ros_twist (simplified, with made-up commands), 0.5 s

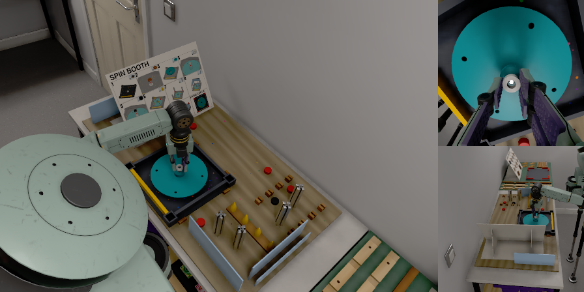R 540 291 85, 0 1 -100, 91 -41 0, 23. Base. Camera 108 -318 1023, 48 47 -74, 77 -63 9

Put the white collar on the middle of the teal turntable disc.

twist: {linear: {x: 0.000, y: 0.000, z: -0.028}, angular: {x: 0.00, y: 0.00, z: 0.00}}
gripper: {position: 0.014}
cmd_vel: {linear: {x: 0.000, y: 0.000}, angular: {z: 0.000}}
